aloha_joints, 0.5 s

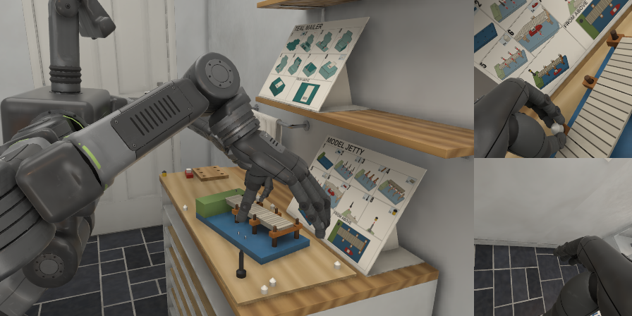R joints 115 87 -85 123 -107 92 -124, 400 -423 1053, 0 0 -100, 91 -42 0, 96, tips 15 -12 123, 21 106 124, 4 106 125, -13 107 122, -28 104 102. L joints 86 48 -95 112 46 -65 69, 515 169 847, 0 1 -100, -99 10 0, 10, tips 15 -31 124, 24 -54 125, 6 -58 126, -10 -43 56, -22 -41 51. Torso joints 246. Base. Camera 242 -919 1295, 18 95 -27, 98 -18 0
[1.507, 0.844, -1.651, 1.951, 0.800, -1.139, 1.196, 0.11, 0.015, -0.031, 0.124, 0.024, -0.054, 0.125, 0.006, -0.058, 0.126, -0.010, -0.043, 0.056, -0.022, -0.041, 0.051, 2.006, 1.526, -1.476, 2.142, -1.871, 1.601, -2.156, 1.00, 0.015, -0.012, 0.123, 0.021, 0.106, 0.124, 0.004, 0.106, 0.125, -0.013, 0.107, 0.122, -0.028, 0.104, 0.102, 0.246, 0.000, 0.000, 0.000]

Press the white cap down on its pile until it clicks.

[1.551, 0.843, -1.619, 1.942, 0.868, -1.169, 1.152, 0.44, 0.015, -0.017, 0.124, 0.024, -0.075, 0.125, 0.006, -0.074, 0.125, -0.010, -0.041, 0.062, -0.021, -0.039, 0.057, 2.006, 1.526, -1.477, 2.142, -1.871, 1.600, -2.156, 1.00, 0.015, -0.012, 0.123, 0.021, 0.106, 0.124, 0.004, 0.106, 0.125, -0.013, 0.107, 0.122, -0.028, 0.104, 0.102, 0.246, 0.000, 0.000, 0.000]
